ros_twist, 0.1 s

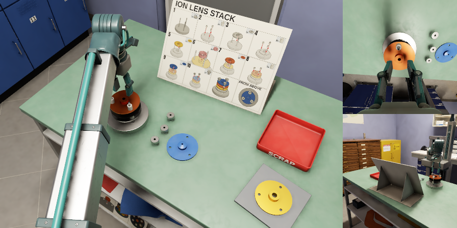R 725 386 150, 0 0 -100, 13 -99 0, 37. Camera 273 -124 845, 50 36 -78, 55 -83 -3

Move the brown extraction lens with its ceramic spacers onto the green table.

twist: {linear: {x: 0.005, y: -0.002, z: -0.003}, angular: {x: 0.00, y: 0.00, z: 0.00}}
gripper: {position: 0.037}
